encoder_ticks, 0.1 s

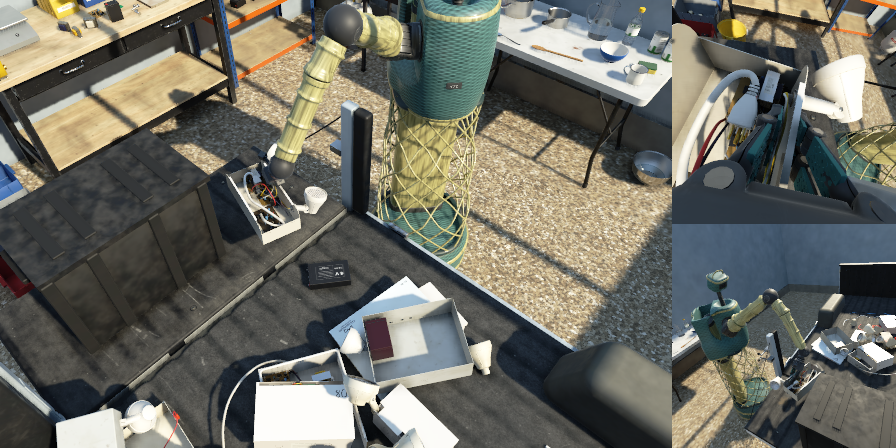R joints 130 22 -32 101 -31 -50 -41, 471 -708 245, -58 -28 -77, -46 89 3, 15. Torso joints 800. Camera 1872 -491 1597, -65 1 -76, 3 100 -1
3527,2293,1687,3201,1693,1479,1586,15,800

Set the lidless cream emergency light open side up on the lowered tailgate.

3526,2295,1644,3263,1638,1587,1581,0,801
